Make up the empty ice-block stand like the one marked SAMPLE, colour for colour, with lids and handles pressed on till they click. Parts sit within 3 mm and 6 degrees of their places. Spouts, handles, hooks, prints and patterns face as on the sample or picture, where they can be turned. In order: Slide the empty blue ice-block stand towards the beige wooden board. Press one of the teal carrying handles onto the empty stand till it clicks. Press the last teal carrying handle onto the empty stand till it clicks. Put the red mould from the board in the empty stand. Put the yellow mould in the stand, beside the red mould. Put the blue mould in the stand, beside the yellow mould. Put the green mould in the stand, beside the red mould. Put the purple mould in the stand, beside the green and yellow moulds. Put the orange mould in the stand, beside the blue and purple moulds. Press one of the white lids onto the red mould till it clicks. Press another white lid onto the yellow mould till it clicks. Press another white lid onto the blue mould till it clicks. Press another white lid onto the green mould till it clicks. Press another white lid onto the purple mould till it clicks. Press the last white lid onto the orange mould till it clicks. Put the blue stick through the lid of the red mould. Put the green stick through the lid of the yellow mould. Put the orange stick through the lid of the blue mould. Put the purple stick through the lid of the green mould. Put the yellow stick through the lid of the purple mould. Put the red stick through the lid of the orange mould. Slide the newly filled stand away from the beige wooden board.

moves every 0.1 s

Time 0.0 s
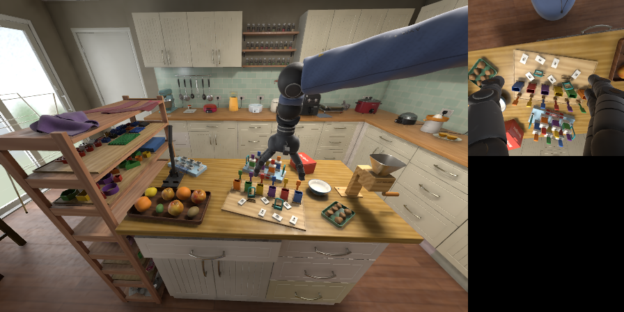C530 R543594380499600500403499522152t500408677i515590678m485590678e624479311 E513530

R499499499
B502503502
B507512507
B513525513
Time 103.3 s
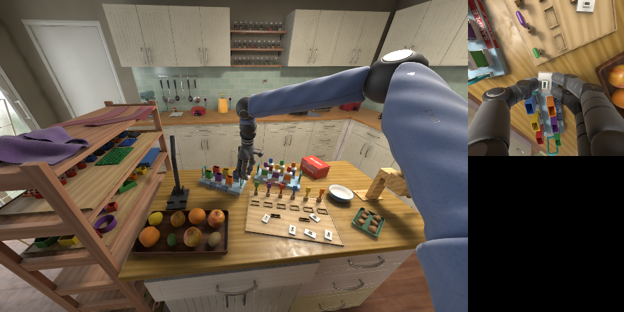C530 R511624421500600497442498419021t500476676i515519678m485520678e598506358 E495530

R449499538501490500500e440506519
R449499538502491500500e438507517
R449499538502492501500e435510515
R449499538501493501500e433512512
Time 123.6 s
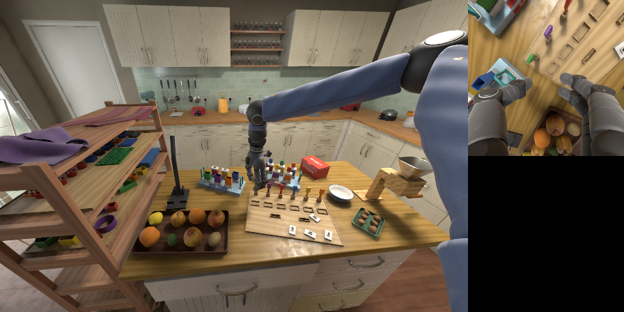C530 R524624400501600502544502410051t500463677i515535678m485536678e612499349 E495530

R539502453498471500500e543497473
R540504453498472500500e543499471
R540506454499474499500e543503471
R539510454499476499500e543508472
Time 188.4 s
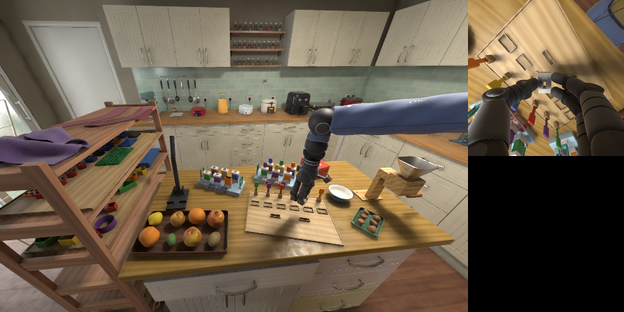C530 R571628383500600499424499436022t500475677i515518678m485520678e655513322 E495530

R444490528500491500500e454486541
R443493528501490501500e452489539
R442495529501490501500e452492537
R443497529501490501500e450495535
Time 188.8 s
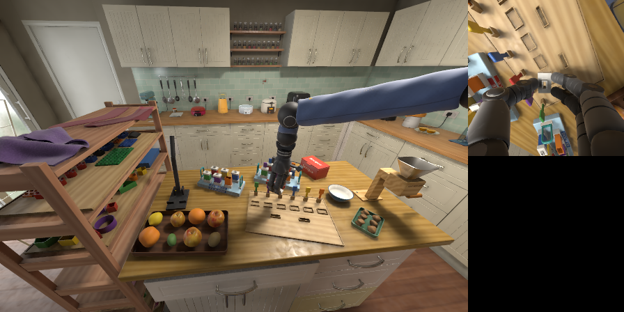C530 R547625395500600499433499426022t500475677i515518678m485520678e633506339 E495530

R443498529501489501500e448497533
R443498528501489500500e448499531
R442498529501490500500e446501529
R442498529501491501500e445501526
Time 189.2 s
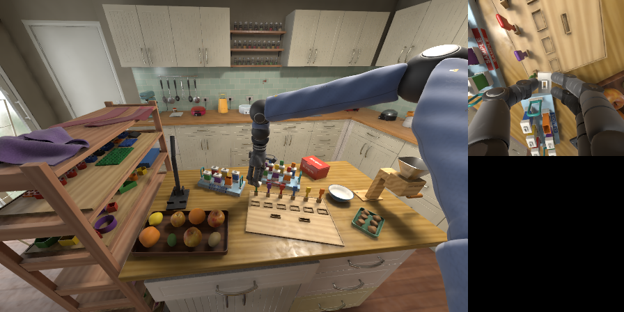C530 R523625408500600499446499416022t500475677i515518678m485520678e610504353 E495530

R443499529501491501500e444503524
R444498529501492500500e443503521
R447501527502493500500e445507519
R452502524502495500500e451509515
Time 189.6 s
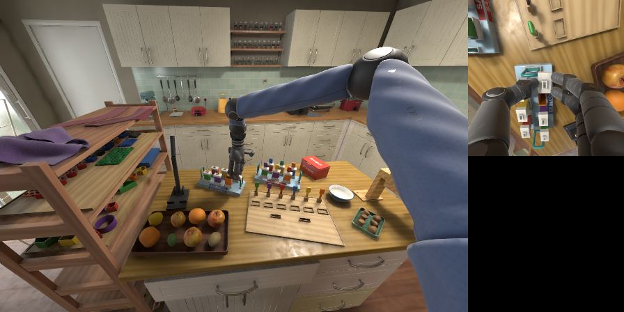C530 R500625420500600499456499410022t500475677i515518678m485520678e585505362 E495530

R465504518501496501500e463509511
R479507510
R491506504
hold
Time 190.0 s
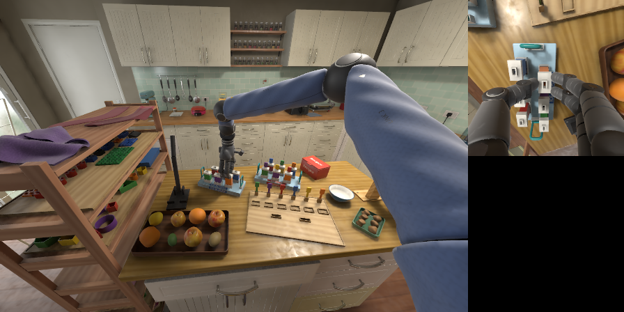C530 R490628426500600499459499409022t500475677i515518678m485520678e574507365 E495530

R499499499501500500500
hold
hold
R499500499
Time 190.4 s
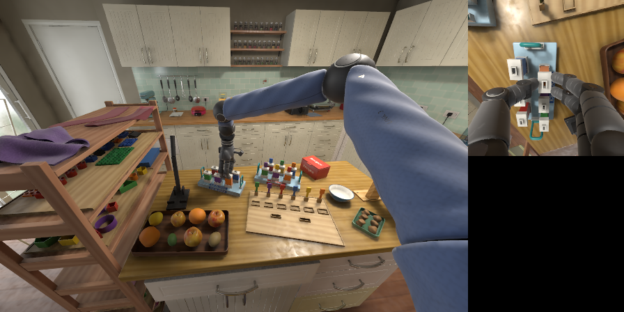C530 R489628426500600500459500409022t500475677i515518678m485520678e574507365 E495530

R500501499501500499500
R500503499
R499504499501500499500
R499504499
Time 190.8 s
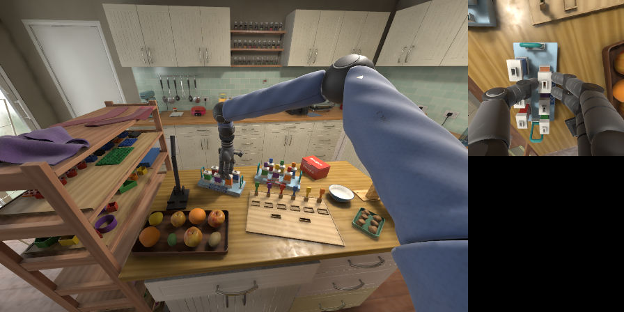C530 R489630426501600501459501409022t500475677i515518678m485520678e573508365 E495530

R499504499
R500505498
R500505498
R499504499
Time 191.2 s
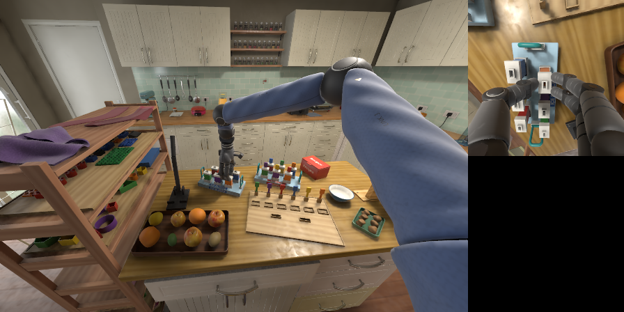C530 R489632426501600501459501409022t500475677i515518678m485520678e573509366 E495530

R499498499
hold
hold
hold
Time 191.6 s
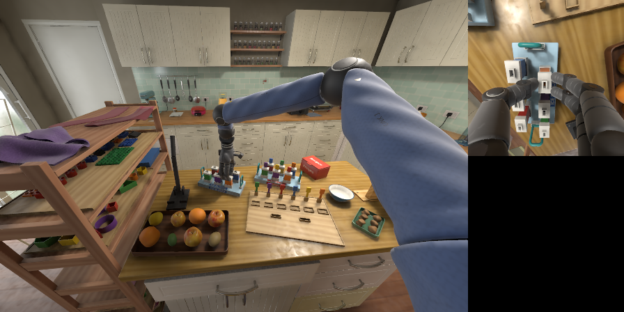C530 R489632426501600501459501409022t500475677i515518678m485520678e573509366 E495530

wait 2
Rt500510497i500492497m500494498
R499500499t500519492i500485494m500487495
Rt500529487i500477490m500479492
Rt500528487m500479492
R499501498i500477490m500479492
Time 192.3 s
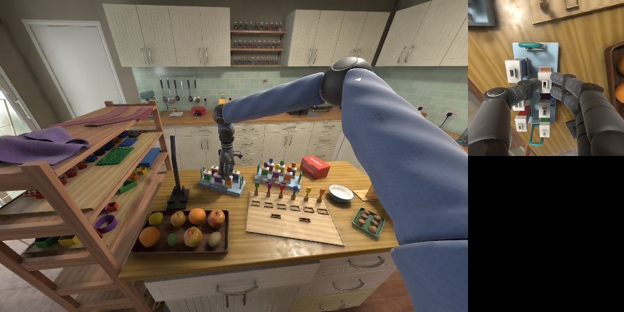C530 R489631426501600501459501409017t500479675i515517678m485518677e573509366 E495530

R499503498t500522490i500480491m500483493
R499505499t500519492i500483493m500486494
R499507499t500515495i500486495m500489496
R499508498t500511496i500489496m500491497
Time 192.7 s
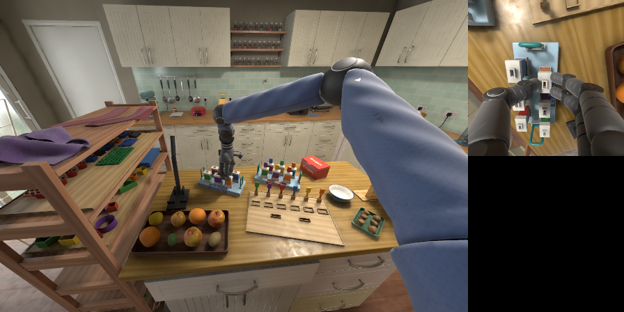C530 R489632426501600501459502409017t500478675i515517678m485519677e573510366 E495530

R499510498t500508498i500492497m500494498
R500512498t500504499i500495498m500497499
R500514498t500503500i500496499m500498500
R500514498
